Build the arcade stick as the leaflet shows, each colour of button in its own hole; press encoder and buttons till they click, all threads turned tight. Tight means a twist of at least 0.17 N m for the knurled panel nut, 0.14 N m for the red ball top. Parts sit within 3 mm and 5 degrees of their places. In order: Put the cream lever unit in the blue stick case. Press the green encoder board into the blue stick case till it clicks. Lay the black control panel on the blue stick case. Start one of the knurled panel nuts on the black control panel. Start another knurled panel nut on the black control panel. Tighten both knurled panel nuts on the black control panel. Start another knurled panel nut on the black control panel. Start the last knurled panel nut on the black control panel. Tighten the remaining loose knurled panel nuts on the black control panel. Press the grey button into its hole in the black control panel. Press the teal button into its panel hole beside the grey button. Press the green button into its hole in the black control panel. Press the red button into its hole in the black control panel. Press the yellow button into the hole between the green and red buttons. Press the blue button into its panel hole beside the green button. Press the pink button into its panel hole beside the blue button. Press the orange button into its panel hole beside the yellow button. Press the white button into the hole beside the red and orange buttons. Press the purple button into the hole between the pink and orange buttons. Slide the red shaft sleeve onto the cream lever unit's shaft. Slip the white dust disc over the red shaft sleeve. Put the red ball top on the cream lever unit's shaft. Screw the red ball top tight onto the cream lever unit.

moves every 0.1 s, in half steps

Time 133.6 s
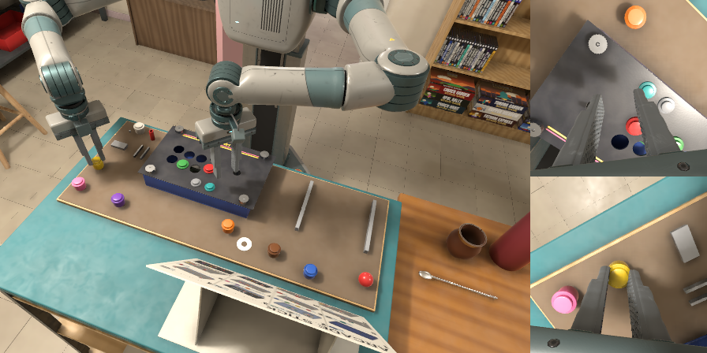C552 R394698413500600500581500559023e357627490 L489678391500600500413499450038e572602397

R501484502 L601516405e576508510
R506468501 L601522405
R512446501500498500500 L603524405
R531426497500494500500 L601522405
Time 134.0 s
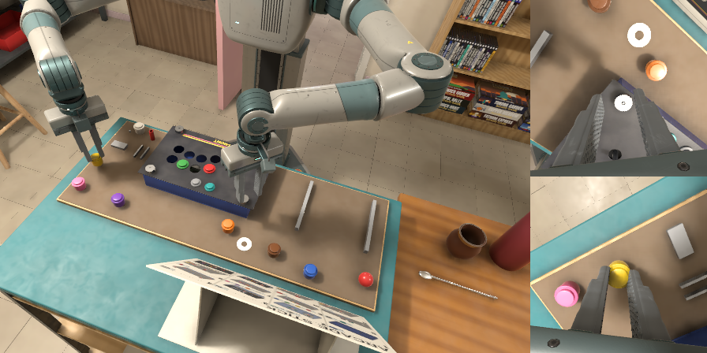C552 R394692413500600500581500559023e357626490 L504681375499600500413500450038e585603399

R561418496500490500500e518462461 L603524405
R590424495502484500500 L600524407
R613434492502480500500 L601524405
R630448490502478500500 L601524405
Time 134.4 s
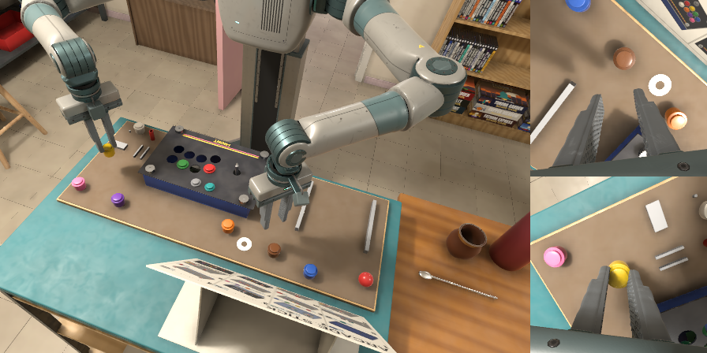C552 R408681411500600500575500566023e360620483 L519685360499600500413500450038e593606401

R639458488500478500500 L601526405
R642468489500476500500 L598524406
R645472487500476500500 L596522410
R644478489500476500500 L582518423
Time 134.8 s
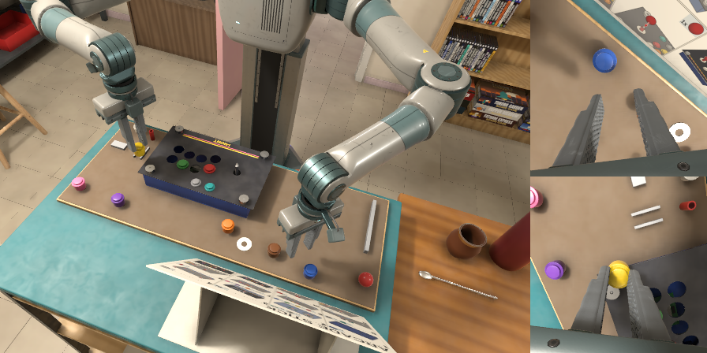C552 R428676409500600500567500574023e369618470 L533689346499600500413500450038e597609402

R647480488500476500500 L563514441
R644486489500476498500 L542508461
R642492489499476498500
R626504491499478498500
